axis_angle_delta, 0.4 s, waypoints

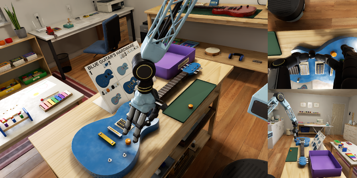R 451 481 113, 0 3 -100, -10 99 3, 17, tips 0 -22 158, 30 100 174, 0 18 160, -30 105 172. Camera -12 812 698, 70 -43 -57, -59 -80 -12

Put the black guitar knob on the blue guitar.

position: -2.0 11.6 -0.3; rotation: 0.95 -0.27 0.14 0.4; gripper: 0.2; thumb: 0.0 0.3 -0.2; index: 0.0 0.0 0.0; middle: 0.0 -0.5 -0.2; ring: 0.0 0.6 -0.4
